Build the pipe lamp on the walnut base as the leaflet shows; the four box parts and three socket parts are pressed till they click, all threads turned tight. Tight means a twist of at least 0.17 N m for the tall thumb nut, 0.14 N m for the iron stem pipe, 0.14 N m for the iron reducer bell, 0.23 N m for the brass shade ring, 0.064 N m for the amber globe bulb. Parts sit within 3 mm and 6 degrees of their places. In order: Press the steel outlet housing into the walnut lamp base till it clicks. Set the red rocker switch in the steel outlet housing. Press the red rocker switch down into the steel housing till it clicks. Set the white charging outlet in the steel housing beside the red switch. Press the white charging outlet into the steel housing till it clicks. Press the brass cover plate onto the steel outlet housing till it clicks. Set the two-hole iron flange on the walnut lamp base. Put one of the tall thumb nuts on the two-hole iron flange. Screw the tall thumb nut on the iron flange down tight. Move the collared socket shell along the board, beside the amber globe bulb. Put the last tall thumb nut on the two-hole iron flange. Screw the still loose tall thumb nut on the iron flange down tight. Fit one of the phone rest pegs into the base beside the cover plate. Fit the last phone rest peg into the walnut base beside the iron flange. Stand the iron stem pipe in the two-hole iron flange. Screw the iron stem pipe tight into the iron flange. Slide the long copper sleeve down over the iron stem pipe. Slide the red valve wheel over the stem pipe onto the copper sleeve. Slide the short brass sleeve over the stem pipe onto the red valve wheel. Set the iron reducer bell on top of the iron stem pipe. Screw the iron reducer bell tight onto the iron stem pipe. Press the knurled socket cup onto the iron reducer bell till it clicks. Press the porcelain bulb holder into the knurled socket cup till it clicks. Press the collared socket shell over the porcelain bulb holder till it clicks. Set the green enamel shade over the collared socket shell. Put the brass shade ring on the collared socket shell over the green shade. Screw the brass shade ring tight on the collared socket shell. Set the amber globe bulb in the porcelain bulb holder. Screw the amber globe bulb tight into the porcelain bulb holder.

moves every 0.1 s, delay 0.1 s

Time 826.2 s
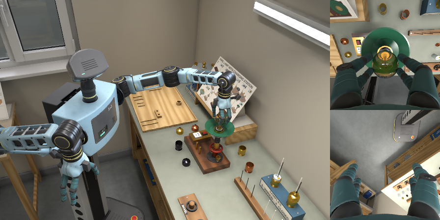C536 R432687399500600500537500593112t519434631i519566631m481566631r481434631e360653415 L571714524500600500547500412051t519534631i519467631m481466631r481534631e510678565

L498499501500429500500
L498499501500428500500
L498500501500428500500
L499500501500428500500
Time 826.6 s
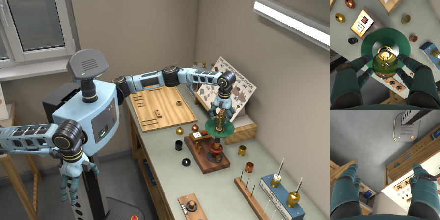C536 R432687399500600500537500593112t519434631i519566631m481566631r481434631e360653415 L571714524500600500597500475051t519534631i519467631m481466631r481534631e509678566

L499500501500429500500
L499500501500429500500
L499499501500428500500
L499499501500428500500
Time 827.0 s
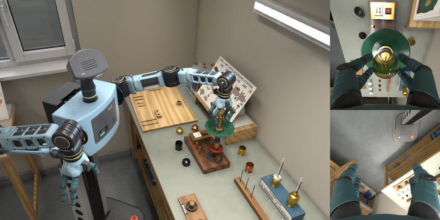C536 R432687399500600500537500593112t519434631i519566631m481566631r481434631e360653415 L571714524500600500585500553051t519534631i519467631m481466631r481534631e509678565

L499499502500428500500
L498500502500428500500
L498500501500428500500
L499500501499430500500e499496500
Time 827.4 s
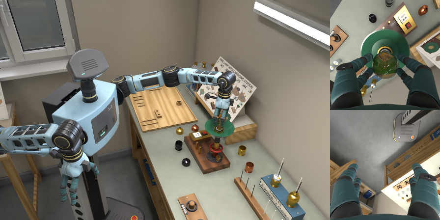C536 R432687399500600500537500593112t519434631i519566631m481566631r481434631e360653415 L571714524500600500528500596051t519534631i519467631m481466631r481534631e509678565

L499500501499440500500
L499499501500453500500
L499499501500472500500
L499499501500486500500
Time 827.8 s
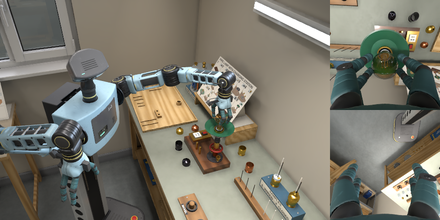C536 R432687399500600500537500593112t519434631i519566631m481566631r481434631e360653415 L571714524500600500454500589051t519534631i519467631m481466631r481534631e509677565

hold
hold
hold
L498500501500505500500t500495500i500505501m500505500r500495500
